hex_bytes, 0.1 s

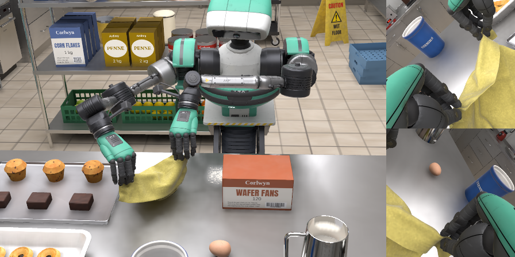R -206 740 1069, 8 99 -10, 67 -13 -74, 0, tips 14 37 125, 21 50 126, 4 49 125, -13 47 122, -28 49 109. L -69 729 1165, -3 99 -11, 23 11 97, 0, tips 15 -38 125, 22 -51 126, 4 -51 125, -12 -47 122, -28 -49 109. Camera 872, -2 48 88, 100 4 0

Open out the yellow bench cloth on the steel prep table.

7E58377847B77D789FFFF80080080080080080080080080080080080080080080078A75B783852815876FFF800800800800800800800800800800800800800800800
